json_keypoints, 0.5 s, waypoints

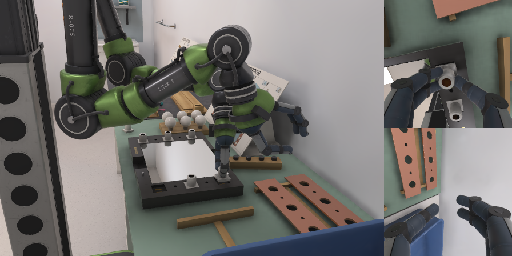R 464 -386 245, 82 -6 -57, 58 15 80, 27, tips 0 -23 145, 12 22 147, -12 22 146. L 399 -183 73, 3 2 -100, -31 -95 -3, 16, tips 0 17 145, 12 -16 147, -12 -16 146. Base. Camera 92 -910 505, 26 89 -37, 96 -27 3
{"right": {"points": [365.6, -378.4, 313.9, 449.9, -389.5, 225.9, 477.2, -382.4, 263.9], "thumb": [0.0, -22.6, 145.5], "index": [11.5, 21.8, 146.5], "middle": [-11.5, 21.9, 146.5]}, "left": {"points": [396.2, -185.9, 192.9, 393.8, -200.4, 72.5, 404.7, -166.3, 73.5], "thumb": [0.0, 16.7, 144.8], "index": [11.5, -16.4, 146.9], "middle": [-11.5, -15.9, 146.1]}, "base": [0.0, 0.0, 0.000]}

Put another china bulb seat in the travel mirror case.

{"right": {"points": [365.5, -378.4, 313.9, 449.8, -389.5, 226.0, 477.1, -382.4, 264.0], "thumb": [0.0, -23.0, 145.0], "index": [11.5, 21.4, 146.5], "middle": [-11.5, 21.7, 146.5]}, "left": {"points": [395.1, -186.4, 181.9, 396.2, -192.8, 61.7, 402.2, -172.9, 62.5], "thumb": [0.0, 2.1, 139.1], "index": [11.5, -2.5, 142.0], "middle": [-11.5, -4.9, 142.3]}}
